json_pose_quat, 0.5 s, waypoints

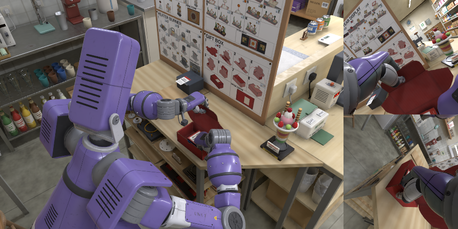R 505 -35 891, 35 0 -94, -7 100 -2, 0, tips 15 38 123, 23 53 125, 6 53 124, -10 41 59. L 573 45 1039, 55 -1 -84, -84 2 -55, 0, tips 15 -40 123, 21 -51 125, 5 -51 125, -14 -51 123. Base. Camera -83 -570 1800, 46 60 -66, 76 -65 -6
{"right": {"position": [0.505, -0.035, 0.891], "rotation": [0.176, -0.036, 0.984, -0.006], "gripper": 0.000, "thumb": [0.015, 0.038, 0.123], "index": [0.023, 0.053, 0.125], "middle": [0.006, 0.053, 0.124], "ring": [-0.010, 0.041, 0.059]}, "left": {"position": [0.573, 0.045, 1.039], "rotation": [0.201, -0.669, 0.687, -0.202], "gripper": 0.000, "thumb": [0.015, -0.040, 0.123], "index": [0.021, -0.051, 0.125], "middle": [0.005, -0.051, 0.125], "ring": [-0.014, -0.051, 0.123]}, "base": [0.000, 0.000, 0.000]}

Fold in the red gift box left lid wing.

{"right": {"position": [0.507, -0.036, 0.884], "rotation": [0.173, -0.036, 0.984, -0.009], "thumb": [0.020, 0.074, 0.103], "index": [0.019, 0.035, 0.116], "middle": [0.004, 0.036, 0.114], "ring": [-0.010, 0.043, 0.055]}, "left": {"position": [0.576, 0.044, 1.029], "rotation": [0.312, -0.624, 0.639, -0.324], "thumb": [0.020, -0.077, 0.102], "index": [0.019, -0.028, 0.113], "middle": [0.005, -0.040, 0.119], "ring": [-0.012, -0.042, 0.118]}}
